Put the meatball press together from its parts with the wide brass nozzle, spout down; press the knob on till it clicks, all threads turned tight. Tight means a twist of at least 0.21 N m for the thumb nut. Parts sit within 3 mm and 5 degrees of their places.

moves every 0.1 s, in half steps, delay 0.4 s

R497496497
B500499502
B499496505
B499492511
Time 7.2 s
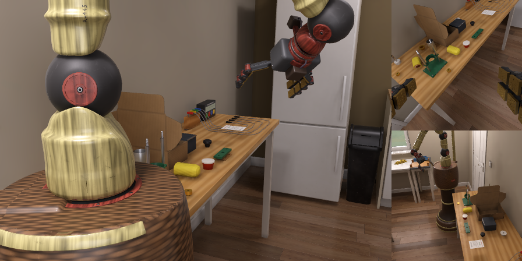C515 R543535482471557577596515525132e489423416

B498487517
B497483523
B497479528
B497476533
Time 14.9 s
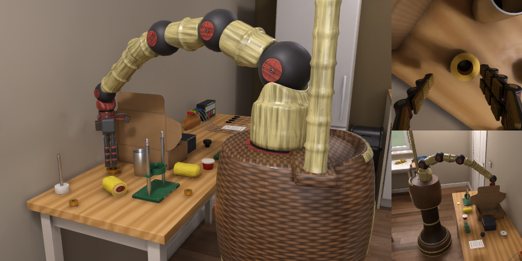C515 R412628610500600500531500405082e478504547

hold
R514504485
R526514475500500500468
R521524479
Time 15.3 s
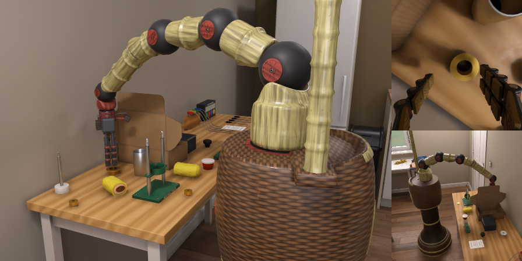C515 R412627610500600500531500405082e478503547

R509528492
R502520499
R500506500500500500500
hold
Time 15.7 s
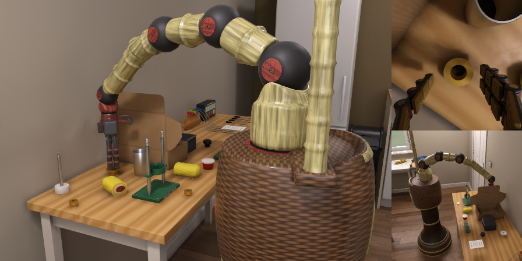C515 R415631607500600500531500405082e479502546

hold
hold
hold
hold
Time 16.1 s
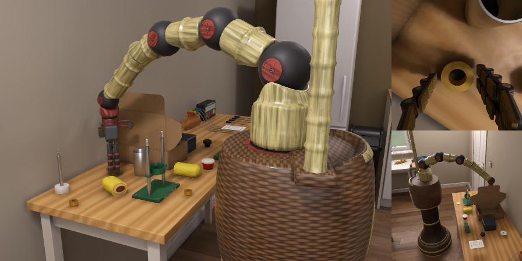C515 R415634607500600500531500405057e478504547

R500494497500500500493
R502490496
R503468495500496500500
R508442491500490500500
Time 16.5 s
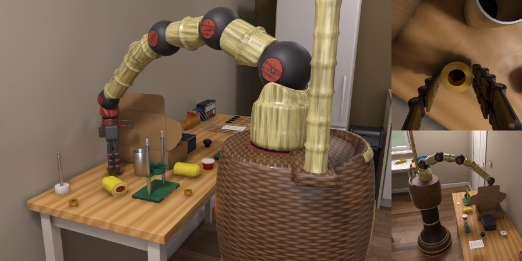C515 R415634607500600500531500405056e478504547

R517416474500482500500
R533406453500478500500
R542398442500478500500
R547396438499478498500
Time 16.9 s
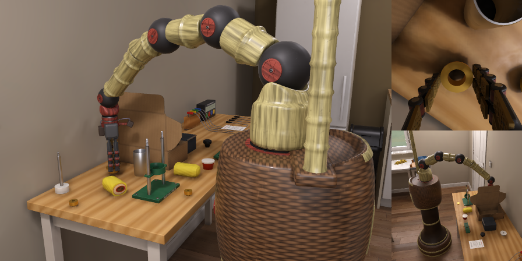C515 R415628606500600500535500406056e479499546

R550400438497478497500
R553404438497478497500
R561408439499478498500
R568410438499474498500
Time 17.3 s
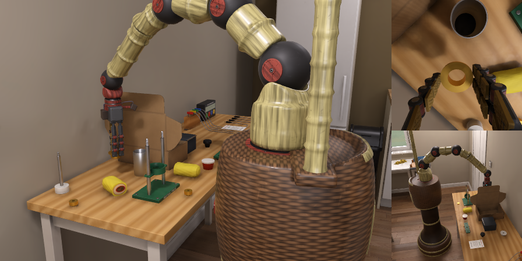C515 R423608595499600501550501413056e486474538

R575412440497472497500
R579416445499474496500
R583422444500474497500
R585432439499472498500
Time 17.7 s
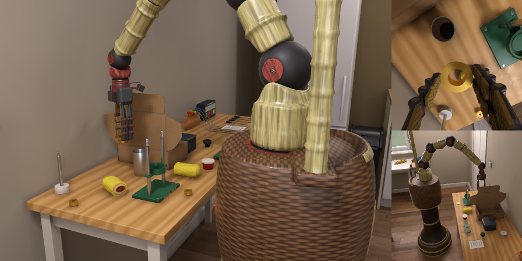C515 R436589582499600501564501423056e497453526

R585460437497470497500
R578488440497470497500
R556512454499472498500
R533522471499476498500
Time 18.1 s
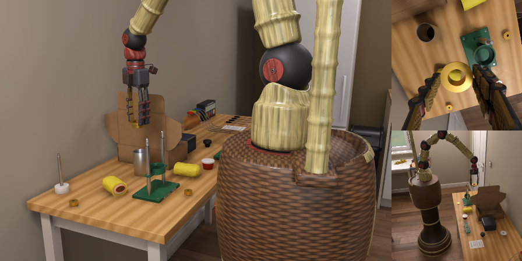C515 R455571569499600501580502440056e513436514

R515518487499484498500
hold
hold
hold
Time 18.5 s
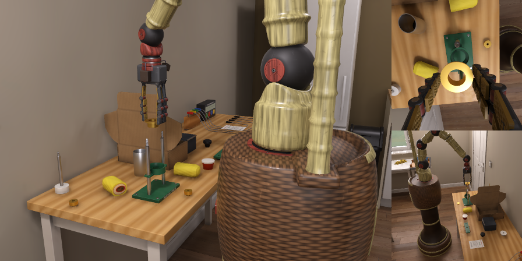C515 R465574560499600500589501455056e519432508

hold
hold
R502516499
R500536500500500497500
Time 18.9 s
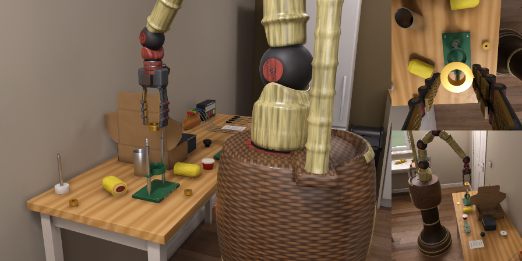C515 R465575560500600500591500458056e519432508

R499554498
R497562500
R503572497
R505574496
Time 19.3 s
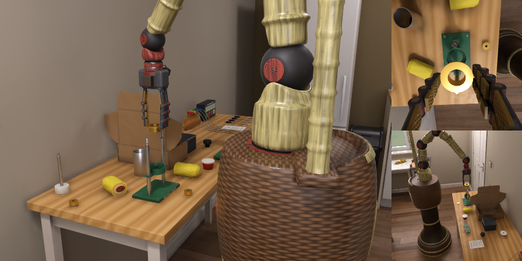C515 R466579560501600499591499458056e517434510

R503574495
R503570495
R503556497
R503540497
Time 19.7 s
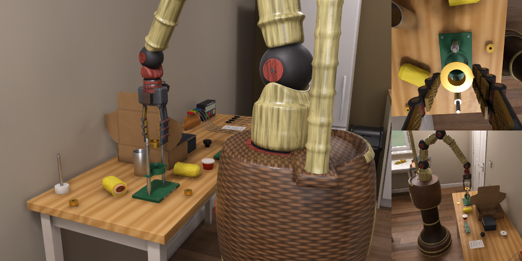C515 R465595560501600499591499458056e510442517

R502516499
R502502496
hold
hold
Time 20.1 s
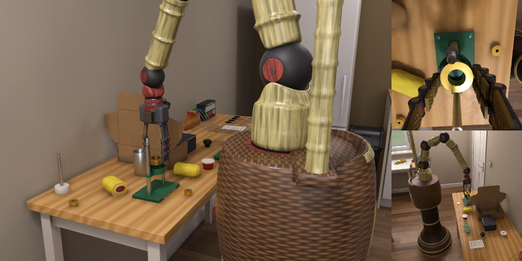C515 R465608560501600499591499458056e505450522

R500504500498502501500
R498512501
R501512502
R502508499
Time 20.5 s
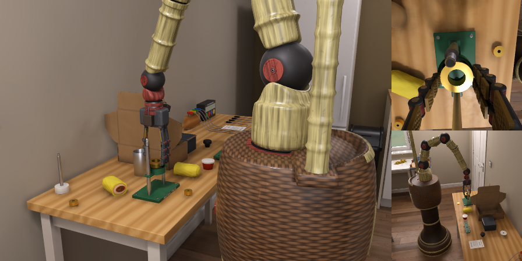C515 R465609560501600500591499458056e505450522

R503502497
hold
R503496497
hold
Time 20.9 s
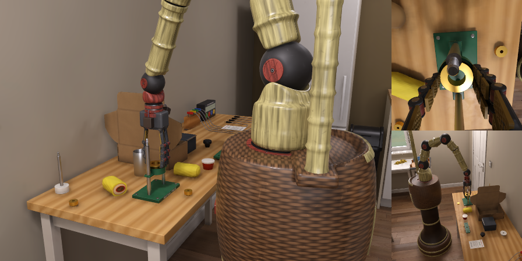C515 R465612561500600499590499457056e504453524

hold
hold
R502496496500500500510
hold
hold
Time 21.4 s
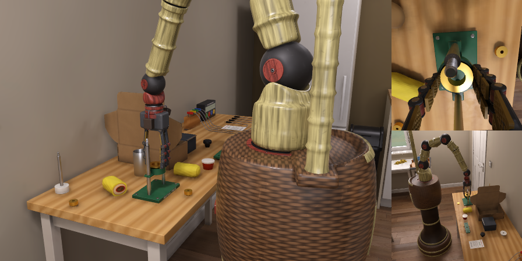C515 R465612561500600499590499457056e504453524

R502496499
hold
hold
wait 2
R503472497500500500522
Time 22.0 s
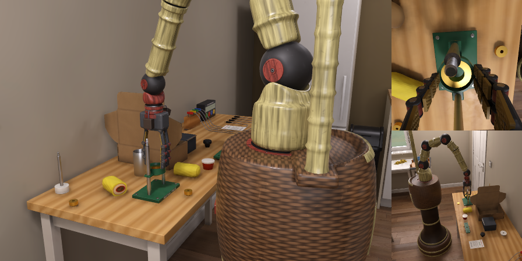C515 R465612561501600499590499457066e504453524

R503444497503500500500
R502418499513504494500
R500402497524510487500
R493394498534512481500
R487396503541514477500
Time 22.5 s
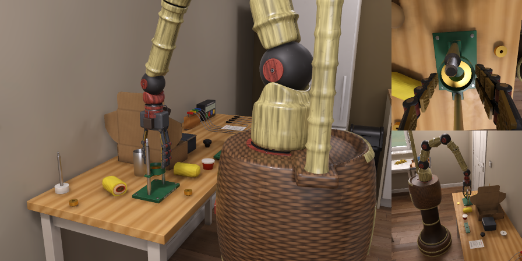C515 R465609561500600499590499457066e506449521

R462416520547512472500
R432442538550510470500
R414486553546502473500
R413524562535494480500
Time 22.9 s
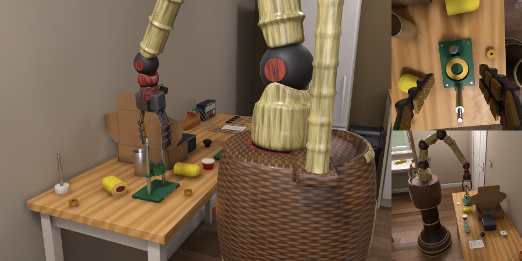C515 R465589561511598518587499451088e509438507

R436558564527486485500
R459576562523482490500
R482588561520476493500
R492594558517472496500
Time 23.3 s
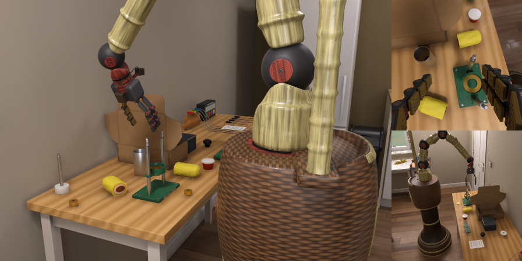C515 R450580570530583547585499447088e492450505

R499590551514470498500
R502580546510470499500
R505560536506474500500
R507540526504482502500
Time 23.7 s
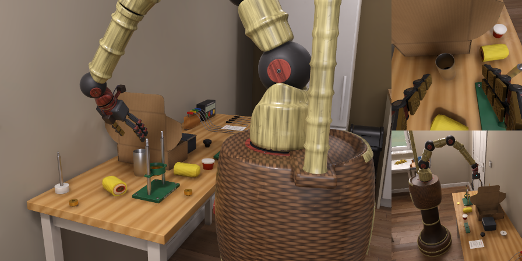C515 R441597584529572563591499459088e481468511

R506518513504490502500
hold
R500498497
hold
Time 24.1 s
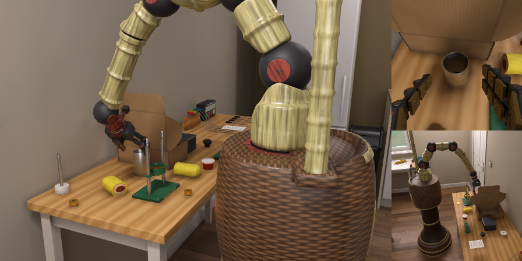C515 R442613593517568572597499477088e480478516

hold
hold
R508508512
R511520525
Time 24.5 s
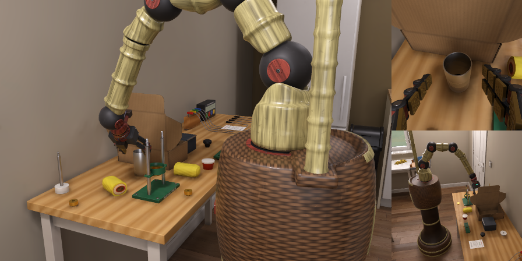C515 R442615594515567573598500480088e480479516

R512528532
R509524529500500500460
R508522525
R507516520
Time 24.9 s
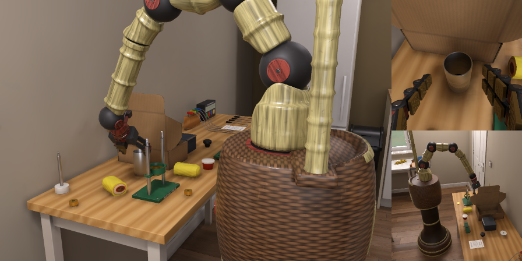C515 R443616596515567573598500480088e480482518

R505508512
hold
hold
hold
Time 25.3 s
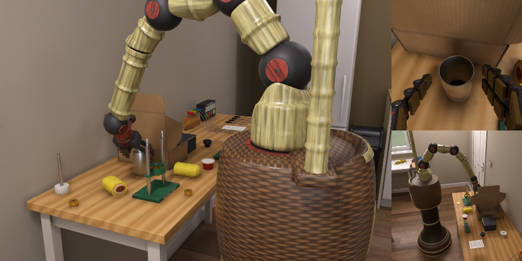C515 R444623603515567573598500480088e480487523

hold
hold
hold
R502470496
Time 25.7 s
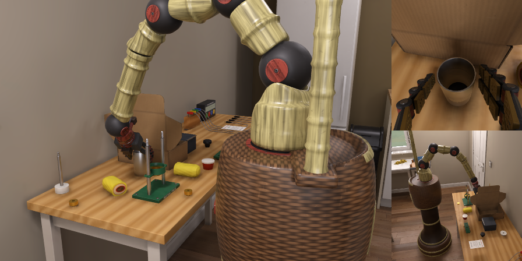C515 R444623604515567573598500480065e480487523

R503442492
R506414473
R515402453500500500500
R517392440500498500500
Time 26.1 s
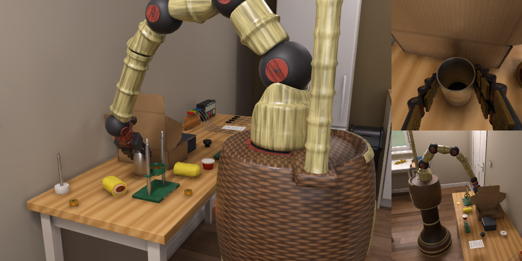C515 R444622604515567573598500480057e481486523

R517392437
R516392436
R516394436
R520394435
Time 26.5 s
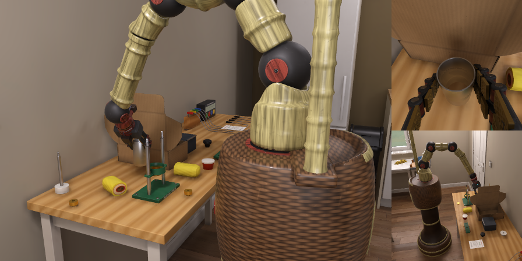C515 R446605597514567573598500481057e487468515

R523394432
R531400428
R539414423
R555450420499502498500
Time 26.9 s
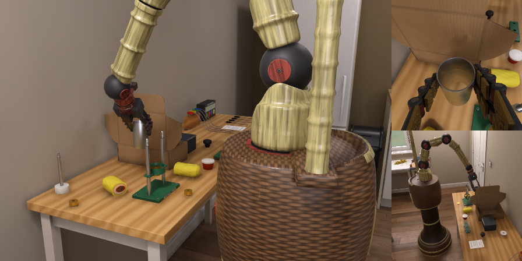C515 R450583584513567573598500482057e497450503

R565494422
R549546450
R521582479
R505596496
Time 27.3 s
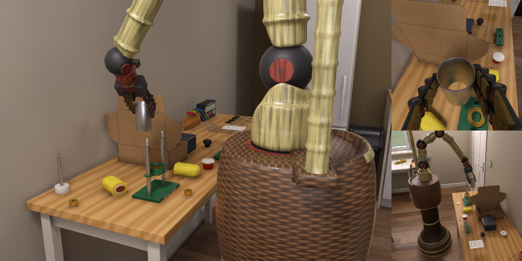C515 R456564568513567573598501482057e511436491

R501588502
R504566499
R507544496
R507520496
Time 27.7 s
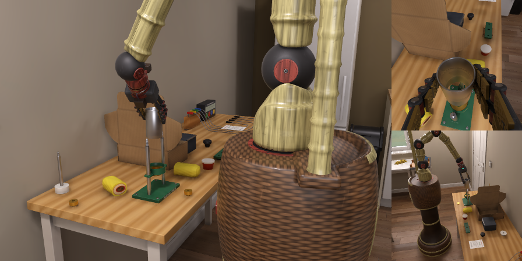C515 R464579559515567573598499481057e505442491

R504504499
hold
hold
hold
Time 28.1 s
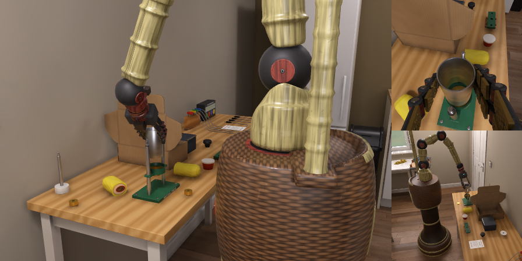C515 R465590559514567573598499481057e500449493

hold
R503498500
hold
hold
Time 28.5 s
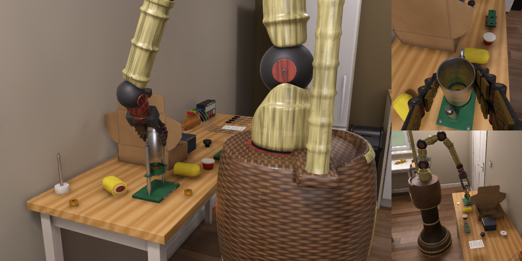C515 R465590559514567572598500481057e499450493

hold
R504514505
R505530509
R504532507
R501522502
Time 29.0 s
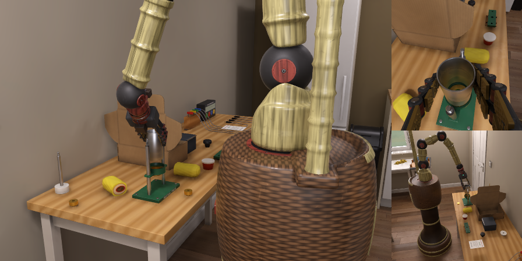C515 R465590559514567572598500481057e499450493

R503516497
R503514497
R502514499
R503514500
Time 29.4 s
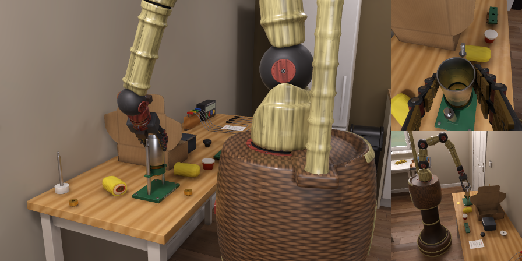C515 R465597561514567572598500481057e496455495

R503508500
hold
Re502512496
hold
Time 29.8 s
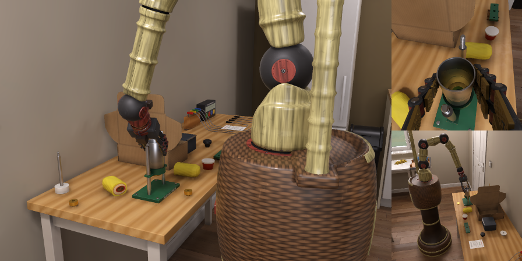C515 R465600560514567573598500481057e494457496

hold
R503496500
hold
hold
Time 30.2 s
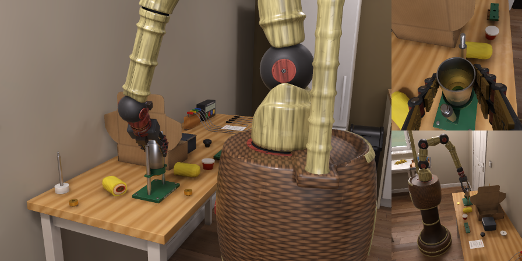C515 R465600560514567573598500481057e495458495

hold
R503498500500500500512
hold
hold
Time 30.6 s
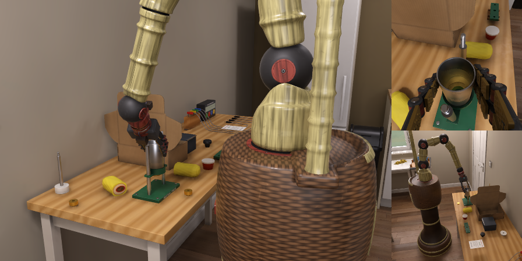C515 R465600560514567573598500481057e495458495

hold
hold
hold
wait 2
R502472499
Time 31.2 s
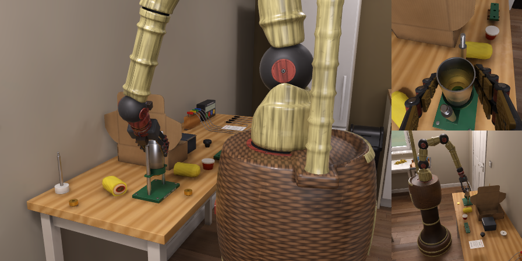C515 R465600560514567573598500481069e495458496

R502446499501500502479
R500418500
R490408501500494500500
R449416505500480500500
R409440505500468500500
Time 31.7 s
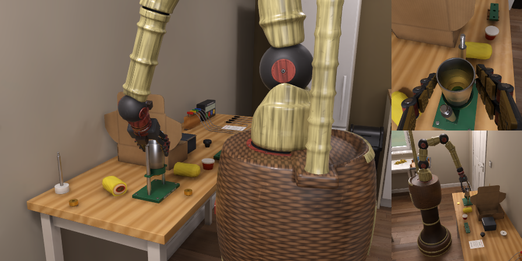C515 R465597561514567573598500481069e498454494

R384476500502464499500
R376506494500462500500
R378526484500456500500
R382532478500452500500
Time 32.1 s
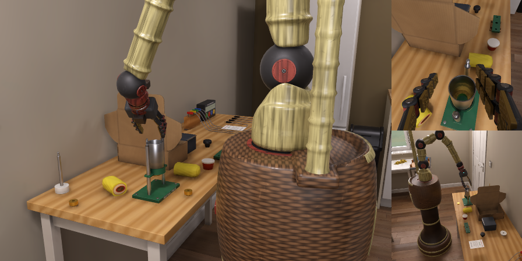C515 R458580561506567574600500491062e504444491

R387536474500460503500
R386536475500470503500
R385542478501476502500
R385544481503478503500
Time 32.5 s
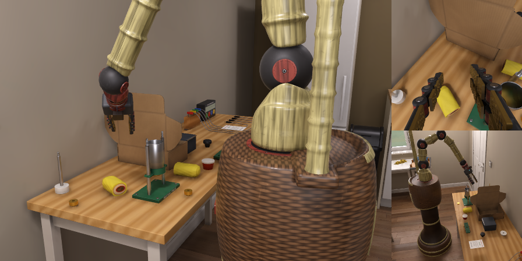C515 R431582559485568572598499521048e496449491

R392544482501480504500
R406540486501480504500
R431530494503482503500
R456522501503484503500
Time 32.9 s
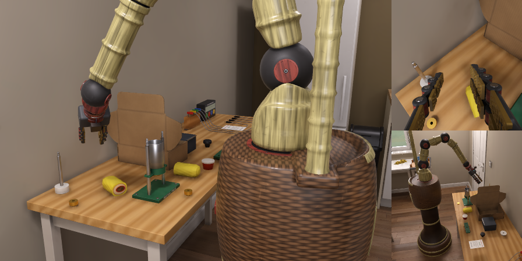C515 R405591555470567568591499541048e484461492

R480512501
hold
hold
hold
